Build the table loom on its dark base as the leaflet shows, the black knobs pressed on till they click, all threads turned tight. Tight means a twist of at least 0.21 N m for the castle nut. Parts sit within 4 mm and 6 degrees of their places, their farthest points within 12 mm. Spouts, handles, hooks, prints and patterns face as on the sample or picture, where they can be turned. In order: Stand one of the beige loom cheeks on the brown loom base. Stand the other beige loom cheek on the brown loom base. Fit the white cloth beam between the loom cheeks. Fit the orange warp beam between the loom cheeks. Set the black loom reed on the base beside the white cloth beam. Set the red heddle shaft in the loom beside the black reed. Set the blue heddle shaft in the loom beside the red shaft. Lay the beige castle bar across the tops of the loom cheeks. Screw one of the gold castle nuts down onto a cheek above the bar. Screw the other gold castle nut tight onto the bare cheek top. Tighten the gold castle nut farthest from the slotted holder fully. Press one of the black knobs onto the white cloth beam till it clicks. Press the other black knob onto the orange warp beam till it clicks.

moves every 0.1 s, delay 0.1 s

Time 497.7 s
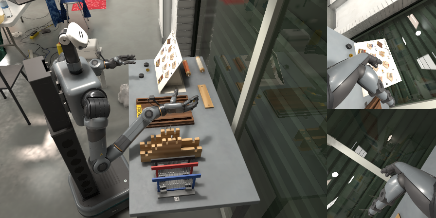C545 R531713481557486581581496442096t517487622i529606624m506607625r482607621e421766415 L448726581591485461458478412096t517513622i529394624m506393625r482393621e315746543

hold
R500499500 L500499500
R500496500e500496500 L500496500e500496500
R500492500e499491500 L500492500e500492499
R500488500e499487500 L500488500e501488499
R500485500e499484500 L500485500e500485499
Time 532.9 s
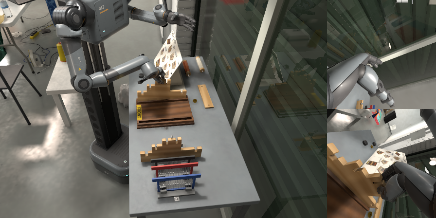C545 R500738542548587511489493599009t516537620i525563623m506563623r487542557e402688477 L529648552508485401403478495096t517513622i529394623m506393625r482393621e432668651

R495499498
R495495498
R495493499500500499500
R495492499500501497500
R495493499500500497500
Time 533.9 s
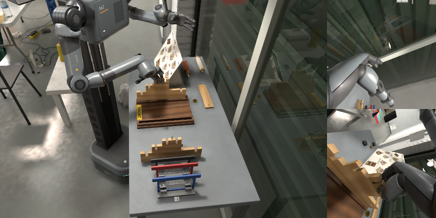C545 R498736541552585511489493599009t517537620i525563623m506563623r487542557e398688476 L529648552508485401403478496096t517513622i529394623m506393625r482393621e432668651

hold
hold
R499499500
hold
hold
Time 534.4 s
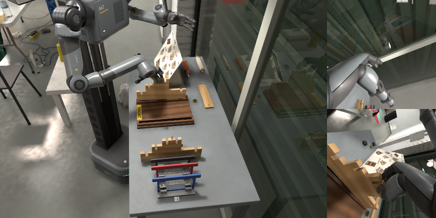C545 R498735541553584511489494599009t518537621i525563623m506563623r486543556e397688476 L529648552508485401403478495096t517513622i529394623m506393625r482393621e432668651

R500497500
R501496500
R502496501
R502496502500499500500
R502497502499498500500
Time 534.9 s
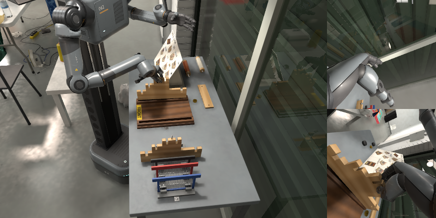C545 R498734541553584511489494599009t518537621i525563623m506562623r486543556e398688476 L529648552508485401403478495096t517513622i529394623m506393625r482393621e432668651

hold
R501499500
hold
R500498500
Re498500503
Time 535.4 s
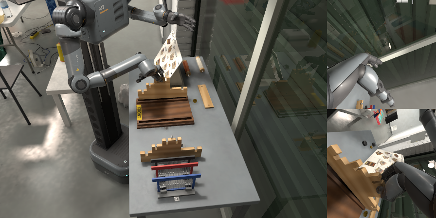C545 R499734542552584512487495599009t519537621i525563623m506562623r486543556e400688476 L529648552508485401403478495096t517513622i529394623m506393625r482393621e432668651

hold
hold
R500498500500499500500
R500496500t505538476i498477490
R500494500500499500500
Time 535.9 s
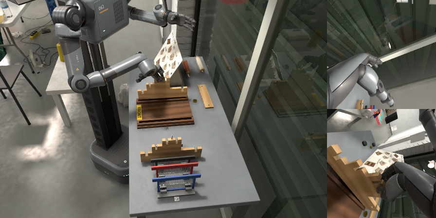C545 R499734542552584512487494599009t519537621i525563623m506562623r486543556e400688476 L528648552508485401403478496096t517513622i529394623m506393625r482393621e432668650

R499494500499499501500
R499496500499498501500
R500498501499498501500
R500499500499498501500
R500499500500498501500
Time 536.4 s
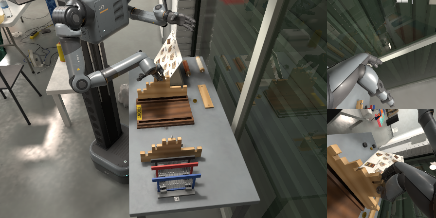C545 R499732542551585512484496599009t518537621i525563623m506562623r486543556e401687476 L528648552508485401403478495096t517513622i529394623m506393625r482393621e432668650

R500500500500499502500
R500500500499499501500
hold
hold
hold
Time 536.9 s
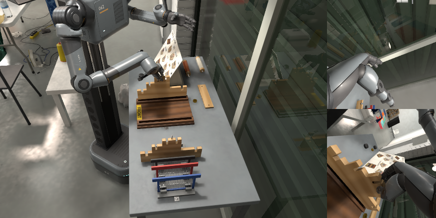C545 R499732542549586512481496598009t518537621i525563623m506562623r486543556e403687475 L529648552508485401403478495096t517513622i529394623m506393625r482393621e432668650

R500500500500500501500
R500501500
R501501500500500501500
R501502500500501502500
R500504500
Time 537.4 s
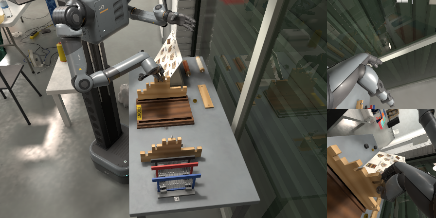C545 R499733542548587512482496598009t518537621i525563623m506562623r486543556e404687475 L529648552508485401403478495096t517513622i529394623m506393625r482393621e432668650

R500505500500500501500
R501504501t505538477m500477487
R502503501
R501503500
R501502500
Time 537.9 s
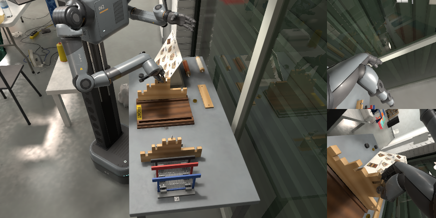C545 R500736542546588512482496598009t518537621i525563623m506562623r486543556e405687476 L529648552508485401403478495096t517513622i529394623m506393625r482393621e432668650

R499503500
R497505500501500499500
R495507499500500498500
R497507499
hold
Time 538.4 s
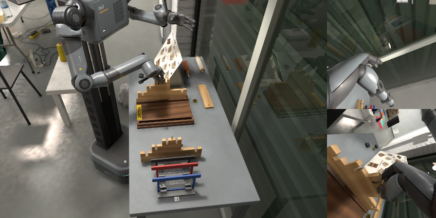C545 R499737542549587512482496598009t518537621i525563623m506562623r486543556e404687476 L528648552508485401403478496096t517513622i529394623m506393625r482393621e432668650

R498504499500500500500
R499504499
hold
R499505499
R499507499
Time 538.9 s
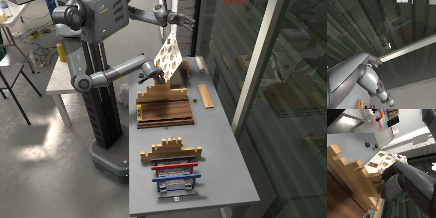C545 R499738542549586513482496598009t517537621i525563623m506562623r486543556e403687476 L528648552508485401403478495096t517513622i529394623m506393625r482393621e432668650

R499511499
R499515499
R499517499
R499517499
R498517499t507539475m500479489
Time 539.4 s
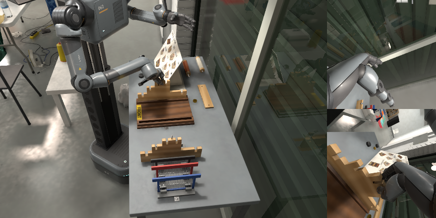C545 R500741542550586513482495598009t517537620i525563623m506562623r486543556e403687476 L528648552508485401402478495096t517513622i529394623m506393625r482393621e432668650

R498517498
hold
hold
R498511498t503522490i499488496m500488495
R498505498t500500501i500499500m500499500e498502502
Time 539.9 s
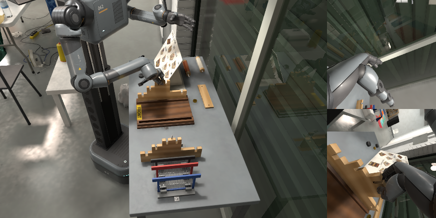C545 R499741542550586513482495598009t517537620i525563623m506562623r486544556e404687476 L528648552508485401402478496096t517513622i529394623m506393625r482393621e432668650

R498501498t500499500i500501500m500501500
R498498499t500499500i500501500m500501500
R499497499t500499499i500502500m500502500
Ri500502500m500502500
Rt500490501i501509500m500508500r500499504
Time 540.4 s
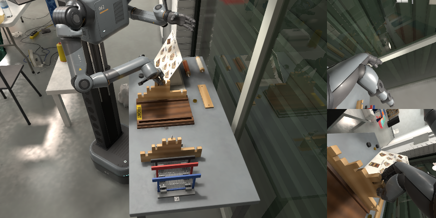C545 R499740542549586512482496598015t516534621i525566624m506565623r486543556e403688476 L529648552508485401403478495096t517513622i529394623m506393625r482393621e432668651

Rt501489502i501508501m500507501r500497506
Ri500505501m500504501r500497506
Rt500495502i500500501m500501501r500499506
Ri500498500r500500505
hold
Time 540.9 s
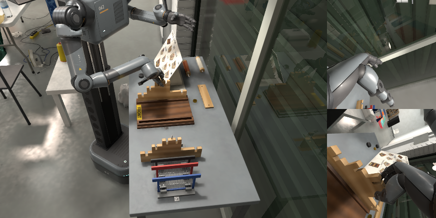C545 R499740542549586512482496598034t517522623i526573625m506572625r487540564e403688476 L529648552508485401403478495096t517513622i529394623m506393625r482393621e432668650

hold
R499501500
hold
Rr500500501
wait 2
R500495500
R500488500
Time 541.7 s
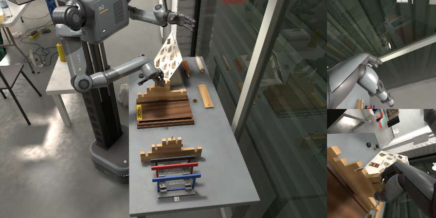C545 R499740542549586512482496598034t517522624i526572625m506572625r487540567e403688476 L528648552508485401403478495096t517513622i529394623m506393625r482393621e432668650

R500477500
R500468498
R501464489
R501465479e500493487
R501469468500501501500e498491483
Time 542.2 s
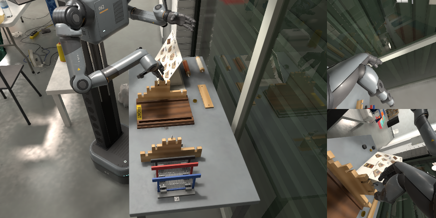C545 R499724539549586512482496598034t517522624i526572625m506572625r487540567e403686473 L528648552508485401403478496096t517513622i529394623m506393625r482393621e432668650

R502473459e497489479
R503481453499501501500e496487478
R503488450e495487480
R503494449499500501500
R503498448499501502500
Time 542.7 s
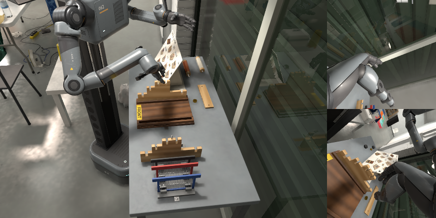C545 R500713514548587511484497599034t517522624i526572625m506572625r487540567e400680462 L528648552508485401403478496096t517513622i529394623m506393625r482393621e432668650

R503500447
R503501447
R503500447499501501500
R503500447
R503501447499501501500
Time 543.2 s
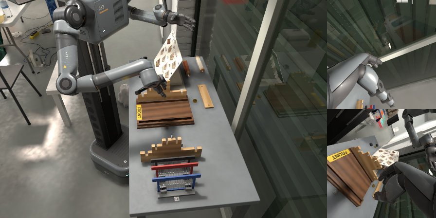C545 R501713485546588509486497599034t517522624i526572625m506572625r487540567e398673453 L528648552508485401403478495096t517513622i529394623m506393625r482393621e432668650

R503500448499501501500
R503500448499501501500
R503501448499501501500
R503505450499501501500
R503509453499501501500
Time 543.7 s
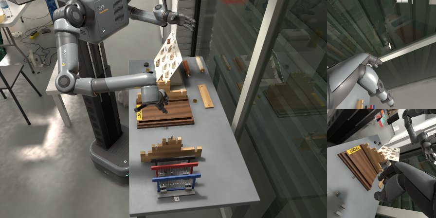C545 R503714455545589507487498599034t517522624i526572625m506572625r487540567e402667447 L528648552508485401403478495096t517513622i529394623m506393625r482393621e432668650

R502515458499501501500
R502520463499501501500
R502524467499501501500
R502524472499501501500
R501518481
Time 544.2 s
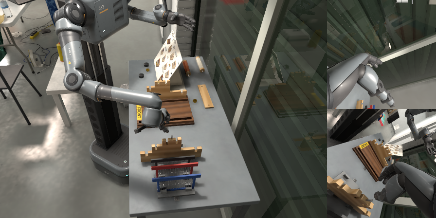C545 R504724434543590506489498599034t517522624i526572625m506572625r487540567e412663446 L528648552508485401403478495096t517513622i529394623m506393625r482393621e432668650

R500510489
R500505495499501500500
R500502498
hold
hold
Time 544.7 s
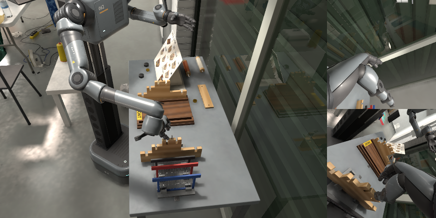C545 R504728429543590505490499599034t517522624i526572625m506572625r487540567e417662447 L528648552508485401403478495096t517513622i529394623m506393625r482393621e432668650

R500500499
hold
Rt500502500i500498500m500498500
R502503500t501507499r500500499
R504507500t500501500
R506512500500500501500
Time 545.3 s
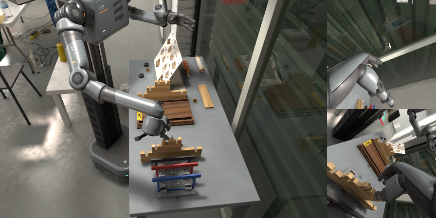C545 R504729429543590505490499599030t517524624i526570625m506570625r487540567e418662447 L528648552508485401403478495096t517513622i529394623m506393625r482393621e432668650

R509517500t500498500
R511519500499500501500
R510519500r500500501
R508515500
R505510500
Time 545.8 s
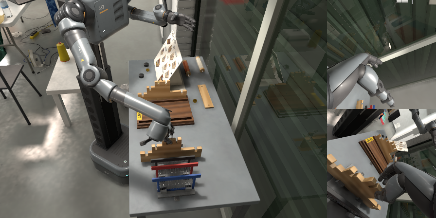C545 R509738429542591505490500599030t517524624i526570625m506570625r487540566e430660451 L529648552508485401403478495096t517513622i529394623m506393625r482393621e432668650

R502505500
hold
hold
Rt500503500i500497500m500497500
Rt500505500i500495500m500495500
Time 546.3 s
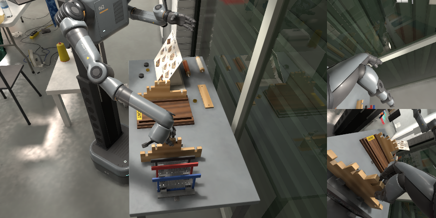C545 R510741429542591504490500599030t517524624i526570625m506570625r487540567e435659453 L528648552508485401403478495096t517513622i529394623m506393625r482393621e432668650

Rm500495500
Rt500504500i500495500m500495500
Rt500504500i500495500m500495500
R500500500t500504500i500495500m500495500
Rt500504500i500495500m500495500
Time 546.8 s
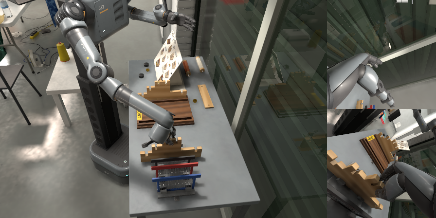C545 R510741429542591504490500599017t517530624i525563625m506563625r487540567e435659453 L529648552508485401403478495096t517513622i529394623m506393625r482393621e432668650

Rt500499500i500495500m500499500
Rt501511497i500495498m500495498r500500499
Rt504532487i499486494m500486493r500500497
Rt507548472i498477488m500478486
Rt508550468i498474487m500475485r500500497
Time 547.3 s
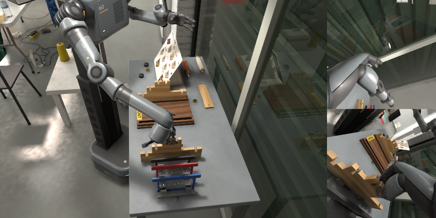C545 R510741429542591504490500599011t517532623i525559624m506559625r487540566e435659453 L528648552508485401403478495096t517513622i529394623m506393625r482393621e432668650

Rt509549468i498473486m500474484r500500497
Rr500500497
Rr500500497
Rr500500497
hold
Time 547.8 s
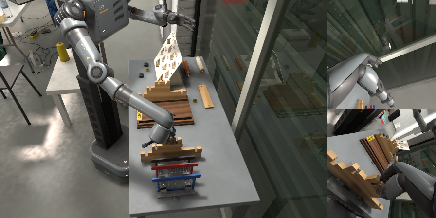C545 R510741429542591504490500599009t516534623i525559624m506559624r487541561e435659453 L529648552508485401403478495096t517513622i529394623m506393625r482393621e432668650

R500499500i498472486r500501497
R500495500
R500489499
R500480500r500501499
R499474503
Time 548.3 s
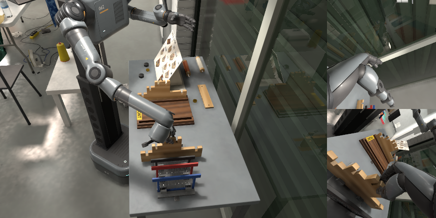C545 R510739429542591504490500599009t516534623i525559625m506559624r487542557e433659452 L529648552508485401403478495096t517513622i529394623m506393625r482393621e432668650

R497477517
R496484533
R495490545500500500500
R495491550e470514502
R495493552e474512504
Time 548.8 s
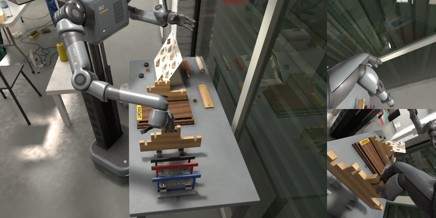C545 R509729441541591504490500600009t516534623i525559625m506559624r486542557e416666450 L528648551508485401403478496096t517513622i529394623m506393625r482393621e432668650

R495494551e479511506
R495495551
R495496551
R494498551
R494498551
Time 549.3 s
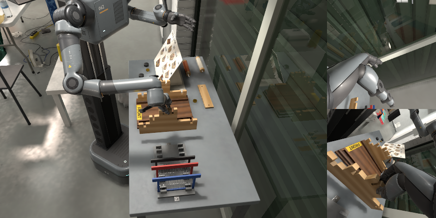C545 R506727469541591504490500599009t516534623i525559625m506559624r486542557e405672453 L529648552508485401403478496096t517513622i529394623m506393625r482393621e432668650

R495498550500500499500
R495499545
R496504529
R498509512
R499510502
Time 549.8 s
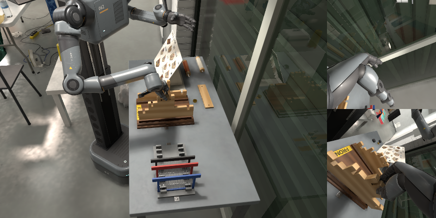C545 R504727494542591504490501599009t516534623i525559625m506559624r486542557e402678459 L529648552508485401403478496096t517513622i529394623m506393625r482393621e432668650

R500508499
R500505499
hold
hold
hold
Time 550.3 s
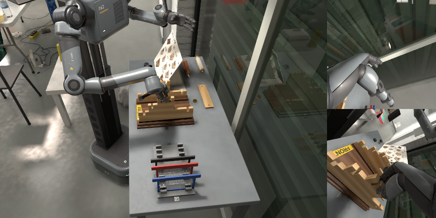C545 R504731494542591504490500599009t516534623i525559625m506559624r486542557e402678460 L529648552508485401403478495096t517513622i529394623m506393625r482393621e432668650

hold
hold
R500500500501500501500
R500501500
R501502500501500502500
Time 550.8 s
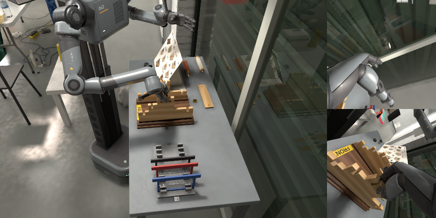C545 R504732494542591504490500599009t516534623i525559625m506559624r486542557e402678460 L529648552508485401403478495096t517513622i529394623m506393625r482393621e432668650

R501502499502500502500
R501504499502500502500
R501505500t511548468i498472485
R501505501
R501504500499500501500
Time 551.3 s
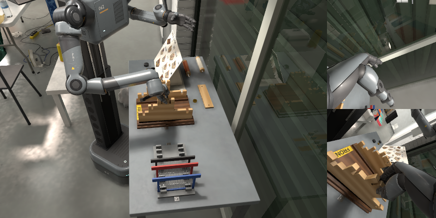C545 R504734494539592507490497599009t516534623i525559625m506559624r486542557e404678460 L529648552508485401403478495096t517513622i529394623m506393625r482393621e432668650

R502502500
R501501500500500500500
R499503500500500499500
R497506499500500498500
R495508499
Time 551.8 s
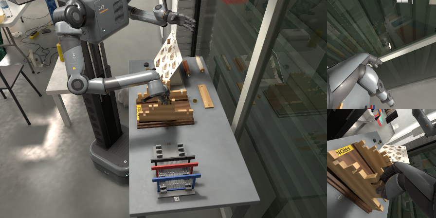C545 R505736494539592506490497599009t518534623i525559625m506559624r486542557e405679461 L529648552508485401403478495096t517513622i529394623m506393625r482393621e432668650

R495510499500500499500
hold
Rt508548468i498472486
hold
hold
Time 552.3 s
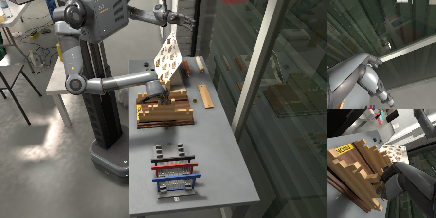C545 R505736494542590507490497599009t516534623i525560625m506559624r486542557e404679461 L528648552508485401403478495096t517513622i529394623m506393625r482393621e432668650

R497506499
R497502499
R497498499
R498495500
R499494500
hold
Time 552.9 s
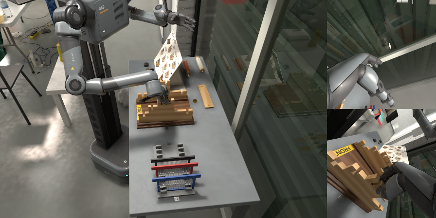C545 R504735494541591507490497599009t516534623i525559625m506559624r486542557e403679461 L529648552508485401403478495096t517513622i529394623m506393625r482393621e432668650

hold
hold
hold
hold
R499497500
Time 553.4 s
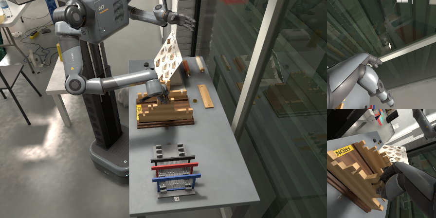C545 R504734494541591507489498599009t516534623i525559625m506559624r486542557e403679460 L529648552508485401403478496096t517513622i529394623m506393625r482393621e432668650

R500496500500500501500
R500496500500499502500
R501497500
R501500500500499501500
R501503500
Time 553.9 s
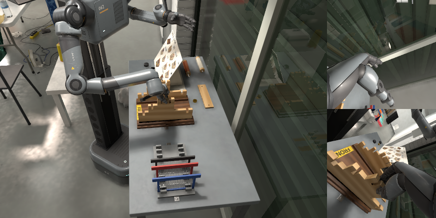C545 R504733494539592507488497599009t516534623i525559625m506559624r486542557e404678460 L529648552508485401403478495096t517513622i529394623m506393625r482393621e432668650

R501504501500500501500
R502503501
R502502500
R500502500
R498503500500500499500
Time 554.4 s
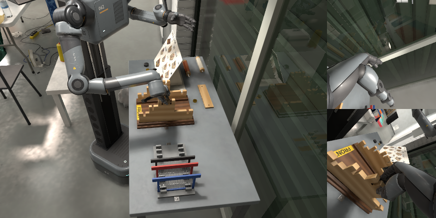C545 R505736494538592507488497599009t516534623i525559625m506559624r486542557e406678460 L529648552508485401403478495096t517513622i529394623m506393625r482393621e432668650

R497505500500500498500
R498506499501500498500
R498506499
hold
R499504500500500500500
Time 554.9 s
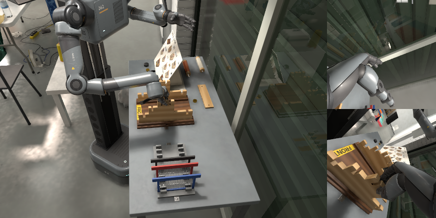C545 R504737494541591508488496599009t516534623i525559625m506559624r486542557e404679461 L528648552508485401403478496096t517513622i529394623m506393625r482393621e432668650

hold
hold
R500506499
R500510499
R499514500
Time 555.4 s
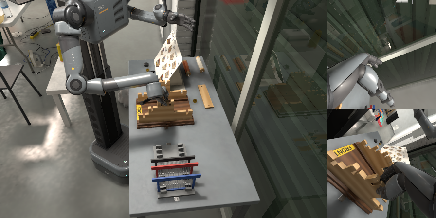C545 R504738494541591508488497599009t516534623i525559625m506559624r486542557e404679461 L528648552508485401403478496096t517513622i529394623m506393625r482393621e432668650

R500516500
R501516499
R499516499
R498517499
hold
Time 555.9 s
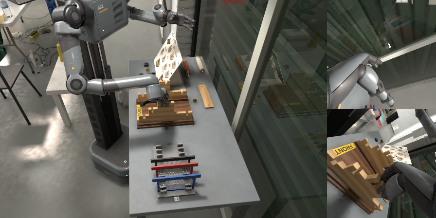C545 R504741494542590508488497599009t515534623i525559625m506559624r486542557e404679462 L528648552508485401402478496096t517513622i529394623m506393625r482393621e432668650

R499516499
hold
Rt508539480i498479490m500480489
R499510499t502515495i499492497m500493497
R499504499t500499500i500501500m500500501
R500500499t500499500i500501500m500501500
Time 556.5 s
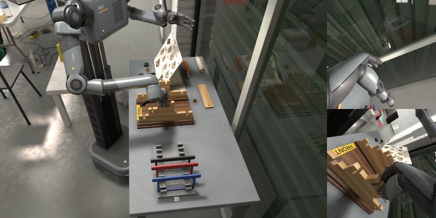C545 R504741494542591508488497599010t514533623i525560624m506560624r486542557e404680462 L528648552508485402402478495096t517513622i529394623m506393625r482393621e432668650

R500497499t501499500i500502500m500501500
R499496500t500499499i500502500m500502499
Rt501495500i500505500m500505500r500499502
Rt502489500i501510500m500511499r500499505
Rt502491501m500509500r500498506
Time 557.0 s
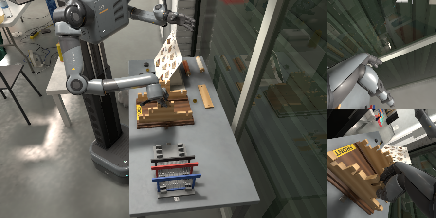C545 R504740494541591508488497599017t514530622i525564625m506563624r487542557e404679461 L528648552508485401403478495096t517513622i529394623m506393625r482393621e432668650

Rr500499506
Rr500499505
R500499500t501500500
R500495500r500500502
R500489500
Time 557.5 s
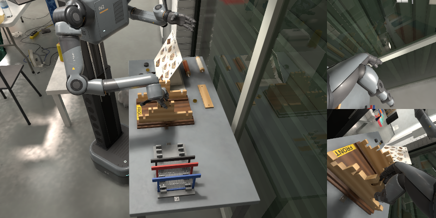C545 R504739494540591508488496599035t517521623i526572625m506572624r487540566e404679461 L529648552508485401403478495096t517513622i529394623m506393625r482393621e432668650

R500480500
R500471499
R498469494501503500500
R496471487501506500500
R493478476503510500500
